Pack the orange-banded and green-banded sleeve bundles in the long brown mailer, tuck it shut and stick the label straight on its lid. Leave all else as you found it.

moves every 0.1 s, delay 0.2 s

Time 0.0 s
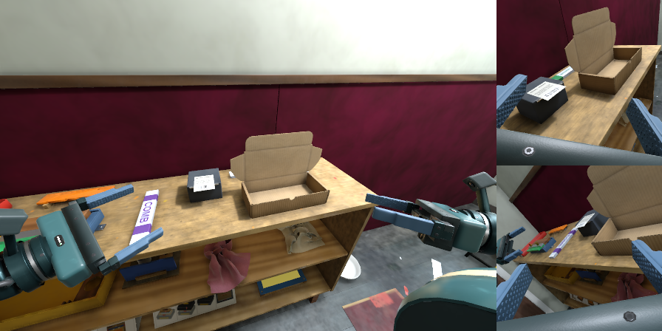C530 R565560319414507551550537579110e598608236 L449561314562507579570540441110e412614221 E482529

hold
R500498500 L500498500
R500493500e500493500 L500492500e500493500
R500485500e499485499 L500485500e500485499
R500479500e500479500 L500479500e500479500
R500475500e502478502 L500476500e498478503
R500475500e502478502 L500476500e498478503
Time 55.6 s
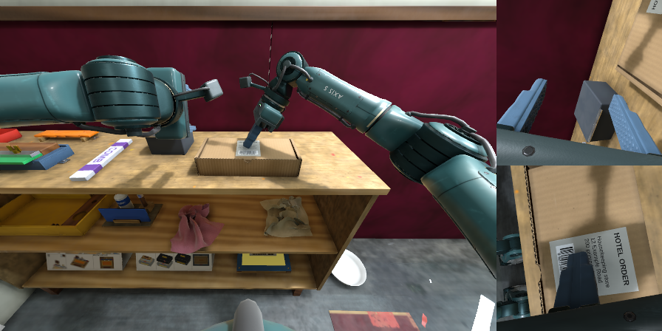C535 R501556356452588500499500600000e579535309 L466529351498534594501594466070e394515284 E500534

R501501500500500500510
R504486501500500500507
R510469502500500500527
R521463502
R532469503500500500540
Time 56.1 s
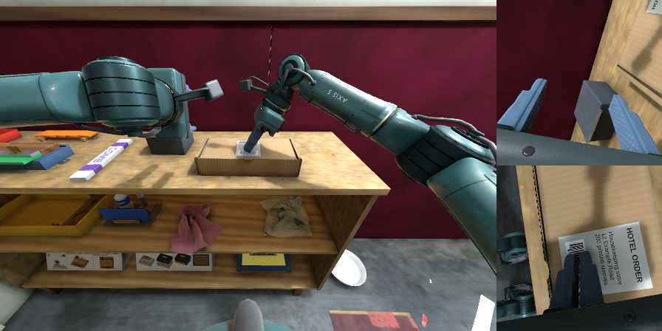C535 R502553356451587500500500600004e579533308 L466529351497534594501594466070e394515284 E500534

R538471504500500500540
R539472504500499500540
R538472504500499500540
R535475504500500500540
R521485502500500500540
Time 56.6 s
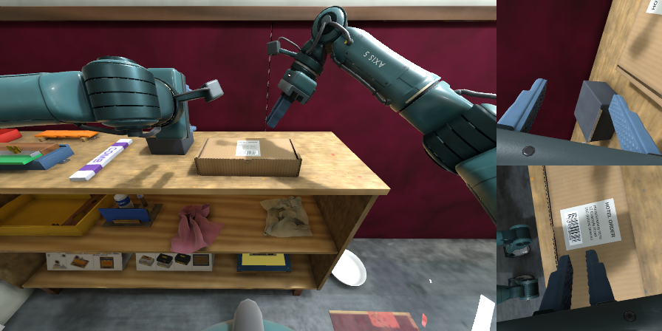C535 R520536358451587500499500600025e586525305 L466529351497534594501594466070e394515284 E500534

hold
R500500500
hold
hold
hold
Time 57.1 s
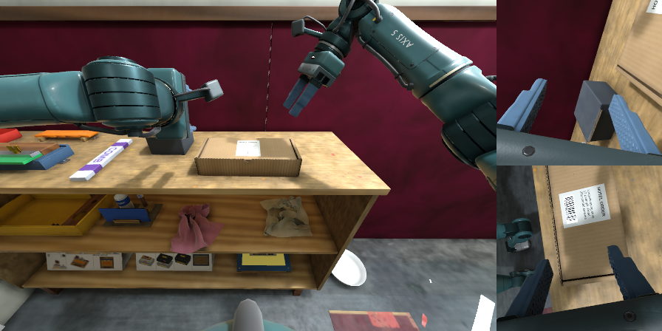C535 R528530358451587500499500600070e587523304 L466529351497534594501594466070e394515284 E500534

hold
hold
hold
hold
hold
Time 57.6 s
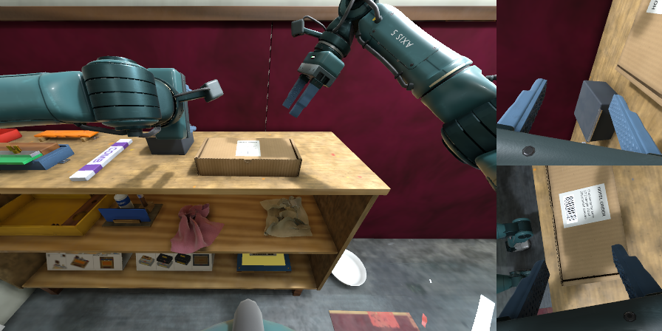C535 R528530358451587500499500600070e587523304 L466529351497534594501594466070e394515284 E500534

hold
hold
hold
hold
hold
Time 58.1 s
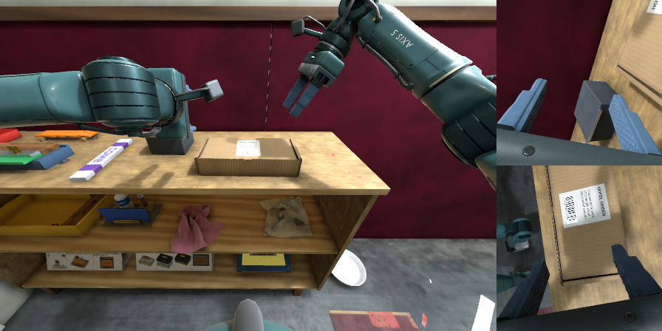C535 R528530358451587500499500600070e587523304 L466529351497534594501594466070e394515284 E500534

done
